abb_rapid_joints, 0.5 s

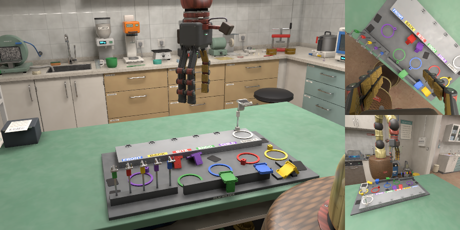R joints 1 4 25 102 0 50 -34, 533 -4 272, 0 1 -100, 55 -84 -1, 99. Torso joints 357. Base. Camera -114 394 483, 84 -42 -34, -46 -89 -3
MoveAbsJ [0.7,3.6,24.8,102.0,0.5,49.6,-34.4], vmax, fine, tool0;
g_MoveTo 99.4;
Set_torso [356.8];
Set_base [0.0,0.0,0.0];

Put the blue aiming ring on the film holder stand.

MoveAbsJ [2.9,4.8,27.5,103.5,0.3,44.5,-70.2], vmax, fine, tool0;
g_MoveTo 31.8;
Set_base [0.2,0.0,0.0];
